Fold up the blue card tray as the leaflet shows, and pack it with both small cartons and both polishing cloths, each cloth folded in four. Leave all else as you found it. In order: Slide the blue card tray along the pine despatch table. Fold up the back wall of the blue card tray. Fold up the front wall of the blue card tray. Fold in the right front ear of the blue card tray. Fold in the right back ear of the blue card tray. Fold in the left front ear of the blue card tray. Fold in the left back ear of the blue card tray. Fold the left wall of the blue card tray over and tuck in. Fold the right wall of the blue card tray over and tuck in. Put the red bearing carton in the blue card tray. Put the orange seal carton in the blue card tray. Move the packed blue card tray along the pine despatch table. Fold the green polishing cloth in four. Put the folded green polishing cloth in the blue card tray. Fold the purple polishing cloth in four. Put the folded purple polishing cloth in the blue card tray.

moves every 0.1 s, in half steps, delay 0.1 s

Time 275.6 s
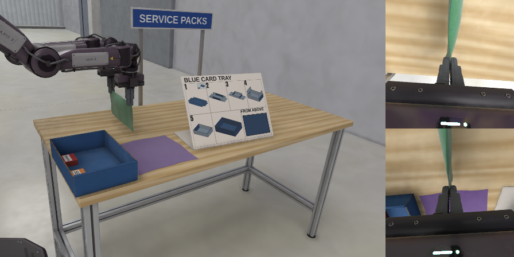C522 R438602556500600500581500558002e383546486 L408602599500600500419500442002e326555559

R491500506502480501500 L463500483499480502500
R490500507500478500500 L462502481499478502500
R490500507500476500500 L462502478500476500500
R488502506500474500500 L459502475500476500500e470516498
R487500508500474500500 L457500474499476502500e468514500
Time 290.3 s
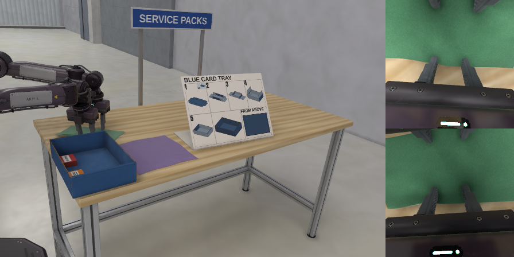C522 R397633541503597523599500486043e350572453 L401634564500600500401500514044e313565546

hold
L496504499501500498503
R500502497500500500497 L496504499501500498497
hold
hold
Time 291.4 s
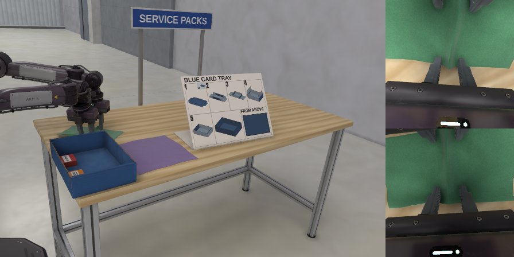C522 R397633541503597523599500486034e350572452 L401634564500600500401500514030e312566546

hold
R500502497500500500497 L497504500500500500495
hold
hold
R498502499500500500494 L498502499500500500496
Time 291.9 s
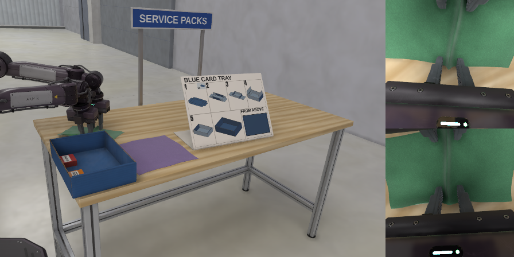C522 R397633541503597523599500486026e350572452 L401634564500600500401500514025e313566546

hold
hold
R498502496500500500496 L496504499500500500495
hold
hold
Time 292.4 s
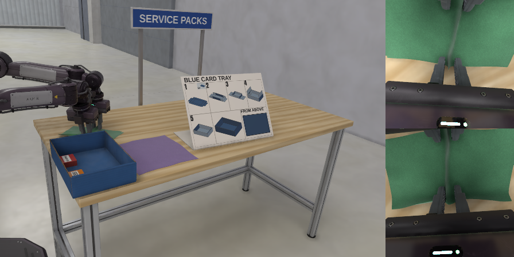C522 R397633541503597523599500486017e350572452 L401634564500600500401500514017e313566546

hold
hold
R500502497499500502494 L498502499502500501495
hold
L497504500
R497502498
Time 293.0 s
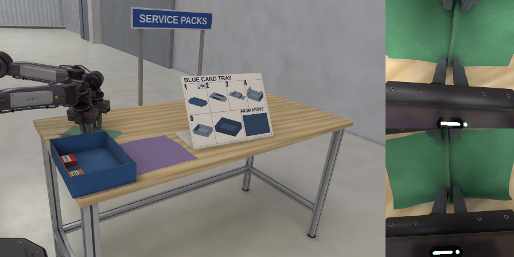C522 R397633541503597523599500486011e350572453 L401634564500600500401500514012e313565547

R497502498498500499497 L496504499500500500497
L496504499500500500504
R500502497500500500500 L496504499500500500515
L497502500500500500503
hold
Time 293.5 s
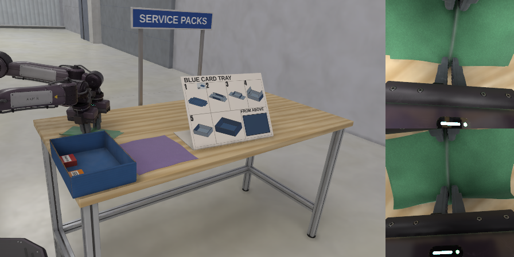C522 R397633541503597523599500486007e350572452 L401634564500600500401500514006e313566546

hold
R500502497500500500495 L497504498500500500494
L497504498500500500493
L496502499500500500495
hold
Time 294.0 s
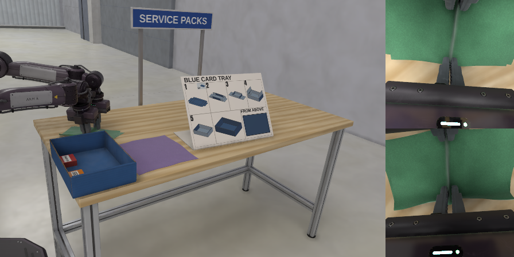C522 R397633541503597523599500486002e350572452 L401634564500600500401500514002e313566546

hold
hold
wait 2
R498494499 L496496499
R498488499 L496488499
R498480499 L498480499
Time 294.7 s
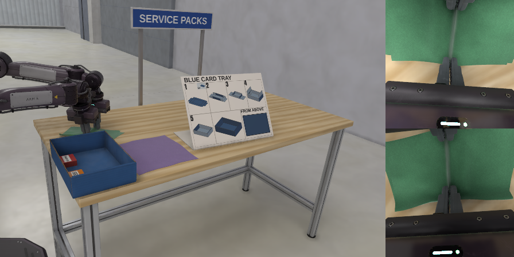C522 R397633541503597523599500486002e350572452 L401634564500600500401500514002e312566546

R497476498 L498476499
R497478498 L498478499
R498482499 L498482499
L498490499
hold
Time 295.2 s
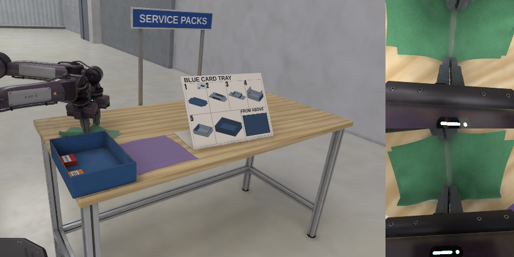C522 R397628541503597523599500486002e348572453 L400628564500600500401500514002e312566546

hold
R498498499
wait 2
R497504498 L498502499
R498510496 L498510496
R499514494 L498514496
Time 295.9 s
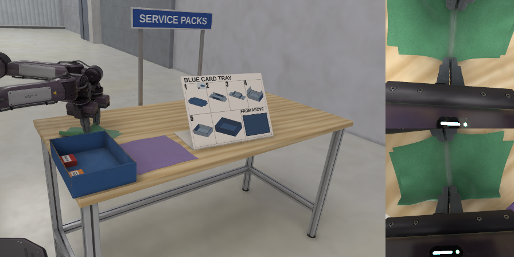C522 R397628541503597523599500486002e348572453 L401628564500600500401500514002e312566546

R497514493 L496512495
R497508493 L497508493
R497504490 L499504492
R498502489 L497502490
R496502488 L496502488
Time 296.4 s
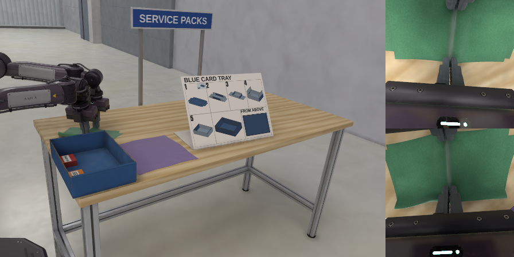C522 R397631540503597523599500486002e348572451 L400632562500600500401500514002e312566546

R496502488 L496502488
R498502486 L496502488
R496502488 L496502488
R497502490 L497502490
hold
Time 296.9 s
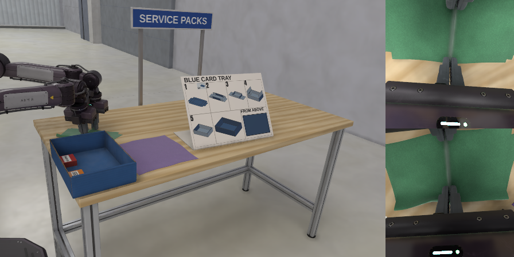C522 R396632536503597523599500486002e346572449 L400633559500600500401500514002e311567545

R498500499 L498500499
hold
L498498499
R498498499
R497498500 L497498500
R500498507 L499498509
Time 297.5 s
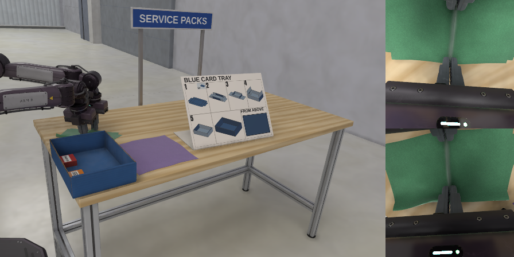C522 R396632536503597523599500486002e346572449 L400633559500600500401500514002e311567545

R501498516 L500500517
R501500523 L503500524
R502500528 L502500528
R504498530 L501498530
R502498528 L502498528
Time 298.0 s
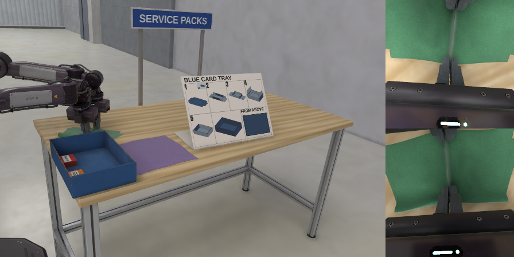C522 R397632542503597523599500486002e349572452 L401633565500600500401500514002e312566546

R502498528 L502500528
R501500526 L500498527
R501500523 L501498523
R500498517 L500500517
R500502507 L500502510
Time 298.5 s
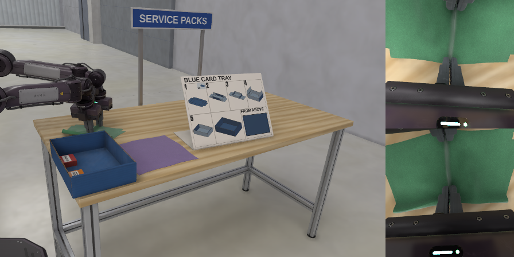C522 R398633549503597523599500486002e353571458 L402633572500600500401500514002e315564549

R500504500 L499504502
R500504497
L498500499
hold
hold
R498500499500500500514 L498500499500500500514
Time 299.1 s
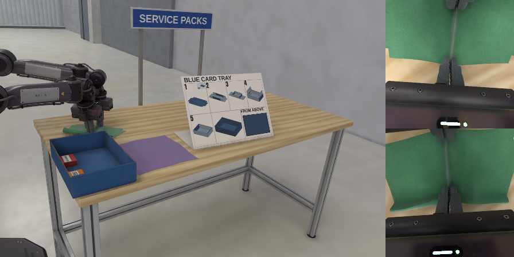C522 R398633550503597523599500486002e354571459 L402634573500600500401500514002e315564550

R498500499500500500510 L498500499500500500510
hold
hold
hold
hold
R498500499500500500510 L498500499500500500510
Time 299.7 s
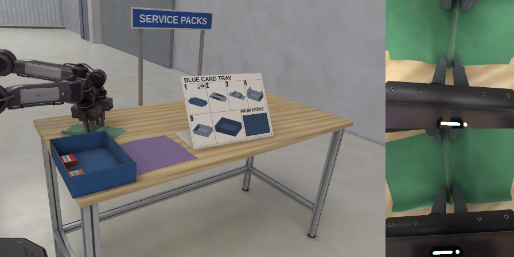C522 R398633550503597523599500486012e354571459 L402634573500600500401500514012e315564550

hold
hold
hold
hold
hold
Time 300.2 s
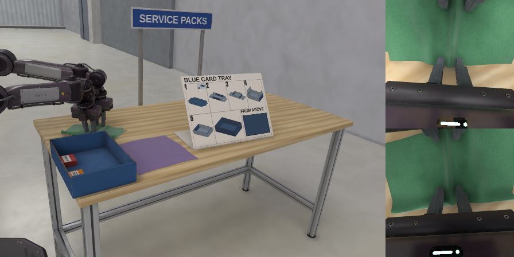C522 R398633550503597523599500486022e354571459 L402634573500600500401500514022e315564550

R498500499500500500510 L498500499503500500510
hold
R500500497500500500510 L498500499500500500510
hold
hold
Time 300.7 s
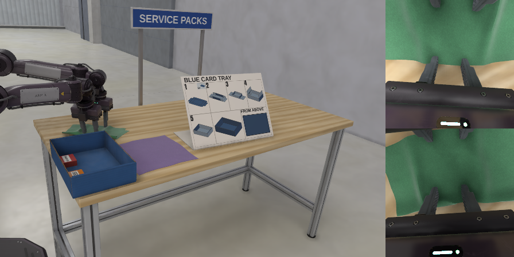C522 R398633550503597523599500486041e354571459 L402634573500600500401500514041e315564550

hold
R498484499 L498484499
R498468499 L498466499
R500458500 L498458499
R498462499 L497462498
R497476500 L498478499
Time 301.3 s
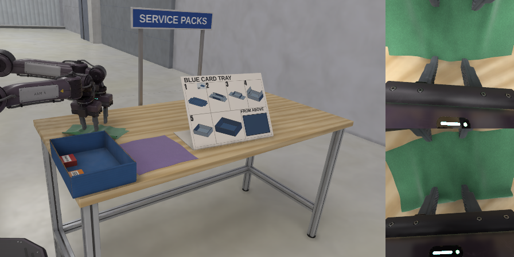C522 R399628550503597523599500486042e352571459 L402628573500600500401500514042e314564549

hold
L498498499
hold
R498498496500500500504 L498498499500498500504
R499496487497494500500 L497496505500494500500
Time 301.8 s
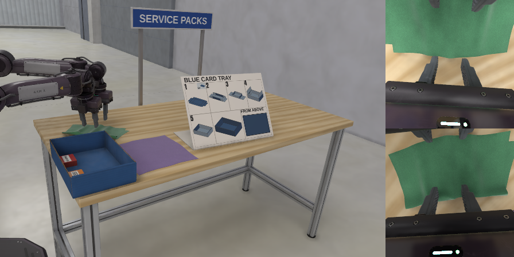C522 R399625550503597523599500486042e352571460 L402626573500600500401500514042e314564549

R502496480493488500500 L493494510500488500500
R503496478493486500500 L491492513500484500500
R505494476493484500505 L491492513500484500505
R506494477493482500505 L489492509500482500500
R508494479493480500497 L485494507500480500497
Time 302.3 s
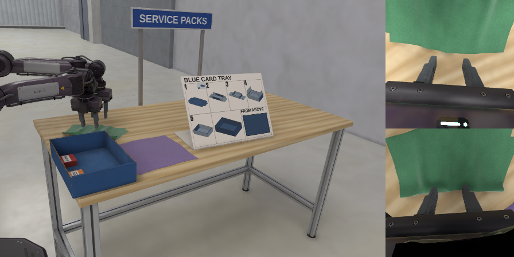C522 R400624544500599517600500499047e351571461 L400624576500600500400500501047e313565549

R511496481494478501500 L484494506500480500500
R513496482496478499500 L483496503500478500500
R514496483496476499500 L482496502500476500507
R517496483496476499500 L480496501500476500500
R517496483494476498500 L478496499500476500500
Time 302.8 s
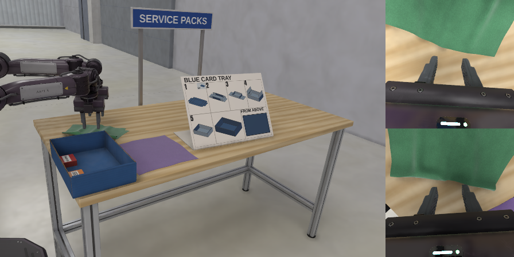C522 R404623540497599512598500521044e352570463 L396623577500600500402500480044e309567548

R518496486494476498500 L475496497502474501500
R519494487496474499500 L475494497502474501500
R520494485497474498500 L473496496500474500500
R524496487495474497500 L473496493500474500500
R524496490495472497500 L471496492500472500500
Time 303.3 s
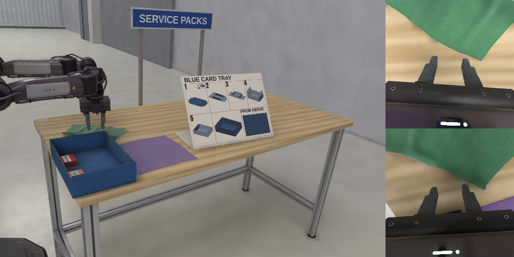C522 R409622536497600507590500544044e357568466 L389622577500600500410500456044e303569546

R522498493497472498500 L474498489500472500500
R521500498497472498500 L474500484500474500500
R520502502497472498500 L476502478500472500500
R517502504498472499500 L480504476500472500500
R515504506500472500500 L483506473500472500500
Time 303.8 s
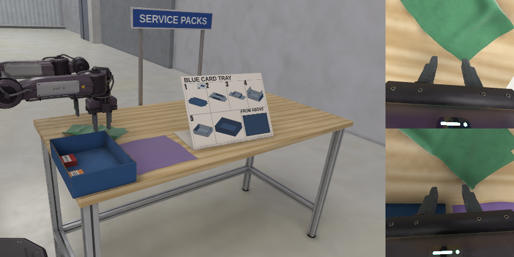C522 R415623535498600502576500565044e363566468 L383622573500600500424500435044e297571544

R517504507501474498500 L483506473500472500500
R514504508500474497500 L483504473500474500500e492500504
R511504508498472499500 L484504471502474501500e495500504
R512504511500474500500 L486504471502474501500
R510504510500474500500 L488504472500474500500
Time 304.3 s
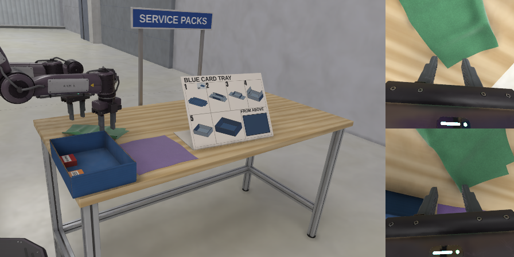C522 R420624538498600501556500583044e370563470 L379624566500600500444500417044e292571544

R507502510501474498500 L488504472500474500500
R506502512501476498500 L488506472499476502500
R507502510500476500500 L490504473500476500500
R506504509498476499500 L493502473500476500500
R505502511500478497500 L494502474500478500500
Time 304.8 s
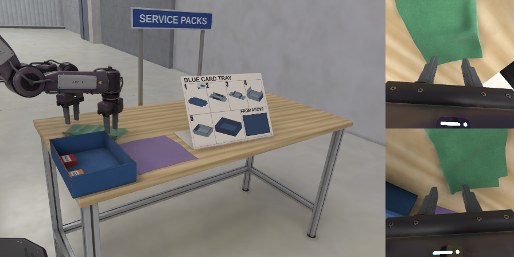C522 R423626541498600500534500594044e377559472 L376626558500600500466500406044e289572543

R504502512501480498500 L495504477500480500500
R500502510500480500500 L495504477500480500500
R501500508500482500500 L495504477500482500500
R500500507501484498500 L496502478500484500500
R500502507501486498500 L497502480500486500500
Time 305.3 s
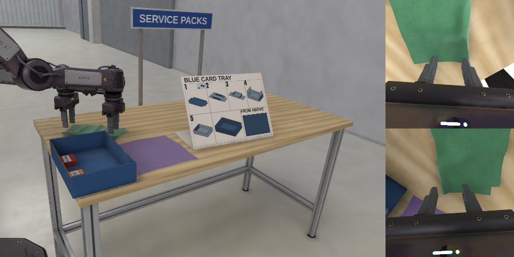C522 R424627544499600500515501599044e382555474 L375627552500600501485501401044e288572543

R498500503500490500500 L498500489500490500500
R498498499
hold
hold
R496504495500504500496 L500504493498504499494
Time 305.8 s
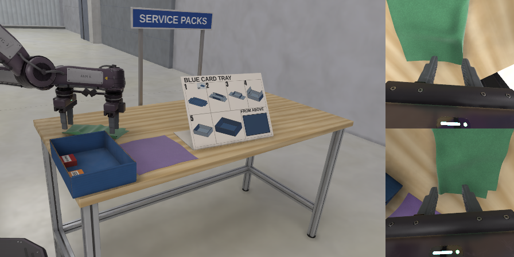C522 R424627545500600500508500600044e383554475 L375627549500600501492500400044e288572543

R495510489500506500493 L502510484498506499487
R492514487 L502516480500504500500
R492516487 L503518482
R494516491 L502516487
R498514496 L500514493
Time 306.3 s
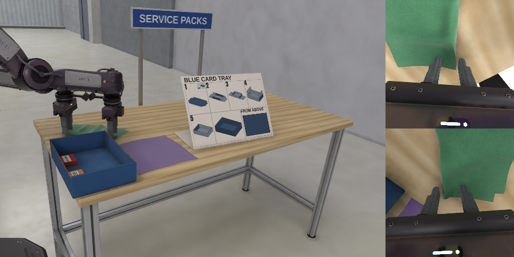C522 R423631543500600500510500599037e382555473 L376631546500600500489500401031e289572540

R498510499 L497512498
R498508499 L497508500
L498506499
R497502498 L498504499
hold
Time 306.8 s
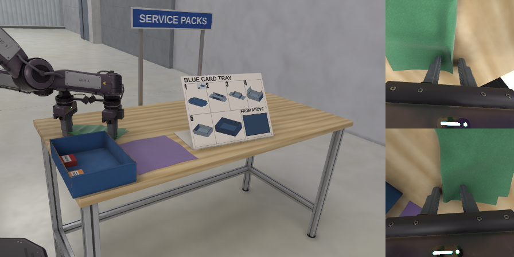C522 R423634543500600500510500599037e383555473 L376634545500600500490500401031e289572537

hold
R497502498500500500494 L498502499500500500495
R498502496500500500488 L498502499500500500490
R496502495
R497502493500500500482 L498502499500500500485
R497502493
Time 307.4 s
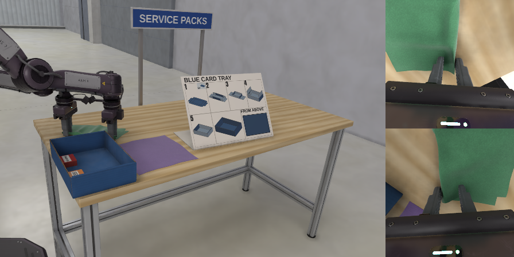C522 R423634543500600500510500599024e383556472 L376634545500600500490500401016e289572538

R496502492499502502490 L498502499500500500492
R497502490499500502490 L498502499500500500492
R497502493500500500496 L497502500500500500497
R497502493
R496504492497500500500
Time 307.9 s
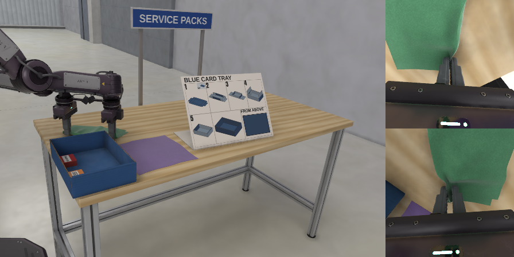C522 R423633542500600501511499599008e383556471 L376634545500600501489501401002e289572538

R496506492
hold
R496506492
hold
hold
hold
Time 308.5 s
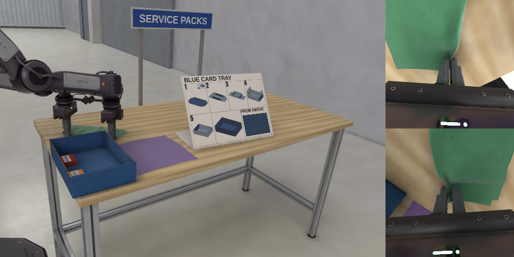C522 R423633541500600501511499599008e382557471 L376634545500600501489500401002e289572538

hold
R496502495 L497496500
R496490495e500484500 L497484500e505484496
R496472495e500466500 L500468500e506466495
R497454498500500500495e502456501 L500454497e506458499
R498444499e502456504 L497446498e504458505
R497448500e502456504 L497450500e503458502
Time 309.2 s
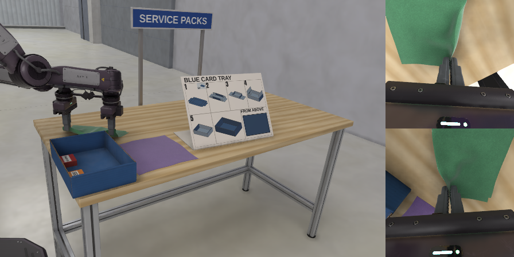C522 R423628540499600500511500599004e382551470 L376628545500600500490500401002e289566538

R497456500e503456502 L497458500e504458498
R498460499e505456503 L497460500e505460496
R498466499e506456502 L498466499e505460493
R500480497e506464502 L498480499e505468489
Re504482501 L498494499e504484491
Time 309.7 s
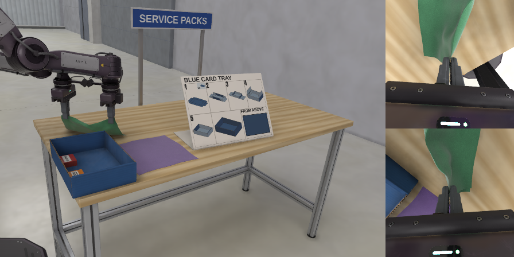C522 R423616541499600500511500599002e382540471 L376616545500600501489500401002e289555538

hold
hold
R497496500
hold
R497490498 L497492498
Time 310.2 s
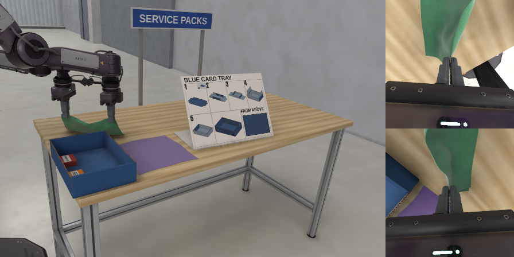C522 R423615541499600500511500599002e382538470 L376615545500600501490500401002e289553538

R497482493 L495482497
R500474490 L495474494
R499470487 L493472493
R498470486 L491470491
R499470484500502500500 L493470490500502500500
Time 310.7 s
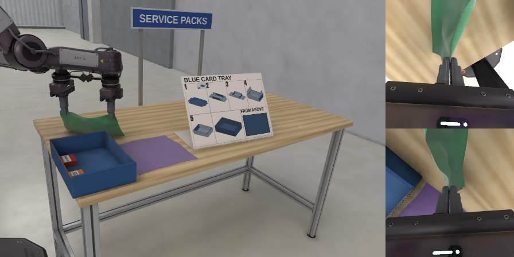C522 R423610539500600500511500599002e380539469 L375610544500600501489501401002e288553541

R499472480500504500500 L492472484499504502500
R497476476 L490476483499504502500
R496480478500502500500e478512504 L490480483
R496482478498504499500e473512503 L492484484500502500500
R494488484 L493488490
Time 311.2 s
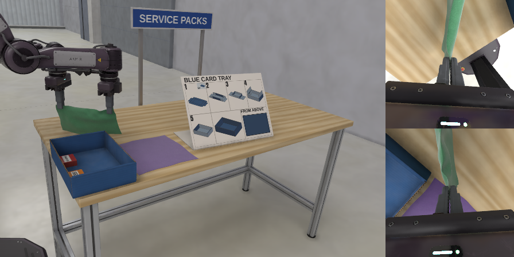C522 R423603533500600501513499599002e375542469 L373603540499600500487500401002e287553546

R497494493 L496494495
hold
hold
hold
hold
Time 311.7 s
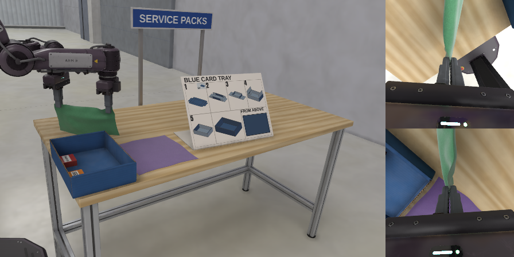C522 R423602532500600500514500599002e373543470 L372602539499600500486500401002e287553547

hold
hold
hold
hold
hold
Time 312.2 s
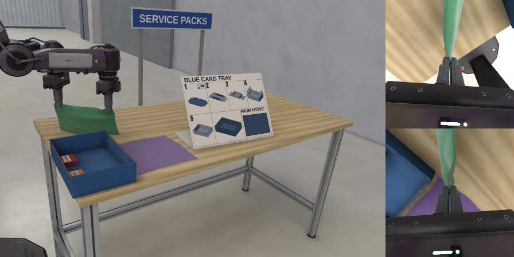C522 R423602531500600500514500599002e372543470 L372602539499600500486500401002e287553547

hold
hold
hold
hold
hold
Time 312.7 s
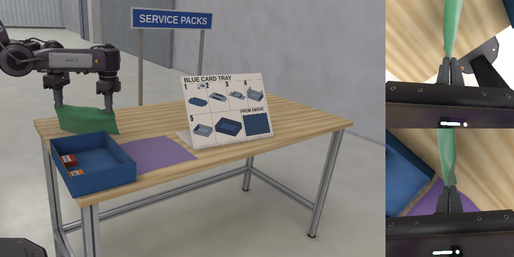C522 R423602531500600500514500599002e372543470 L372602539499600500486500401002e287553547

hold
hold
hold
hold
hold
R490502493500502500500 L490504497500504500500
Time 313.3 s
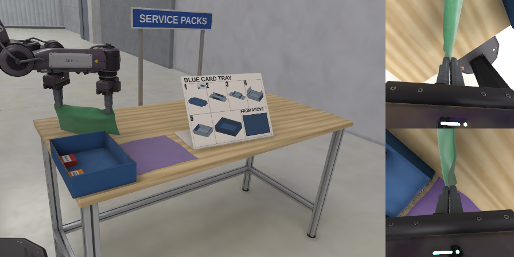C522 R423602531500600500514500599002e372543470 L372602539499600500486500401002e287553547

R483508490500504500500 L485508497
R482512494500504500500 L484512501501504498500
R487516501500504500500 L489518509501504498500
R494520513 L494522518
R501524523 L501524526
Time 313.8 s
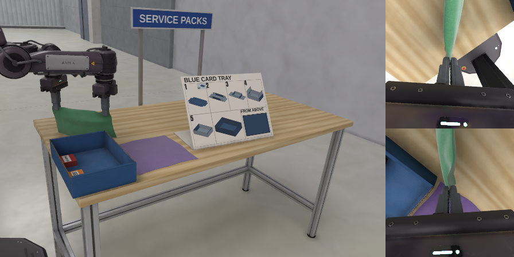C522 R420606531500600500517500599002e371544467 L370606540500600501483501401002e284553545

R505524528 L505524528
R505524528 L502526528
R502524528 L502524528
R502524528 L502524528
R503524527 L501526526
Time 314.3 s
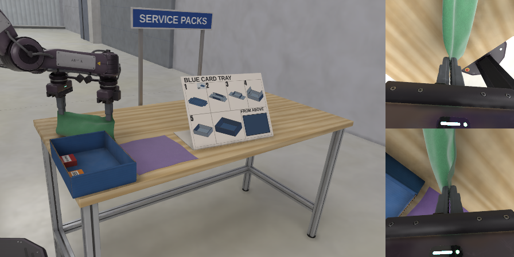C522 R421614539499600499517501599002e379540469 L371613548500600500483500401002e284553540

R503524527 L503528527
R503524524 L504526525
R501522523 L502522521
R501518520 L501518520
R500514514 L501514516
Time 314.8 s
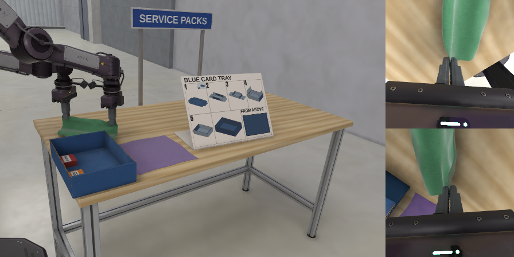C522 R423621546499600499517501599002e383535476 L372621555500600500483500401002e287553536

R498506506 L500508510
L499502502
hold
R497498498
hold
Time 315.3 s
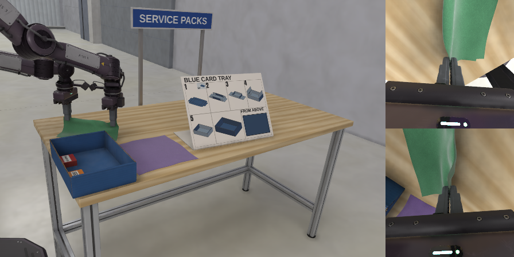C522 R423622548500600500517500599002e383533479 L373622557500600501483500401002e288553535

hold
hold
Re499504502 L498496499
hold
R498496496e500516497 Le509514501
Re501526496 Le507522507
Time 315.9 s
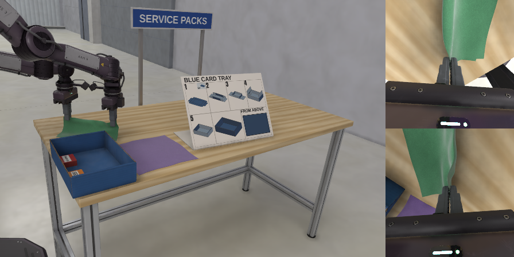C522 R423622548500600500517500599002e383534478 L373622557500600501483501401002e288553535

Re500530497 Le501530516
Re501532498 Le499532519
Re498536499 Le499536522
Re497538500 Le501538523
R497496500e497538505 Le503538524
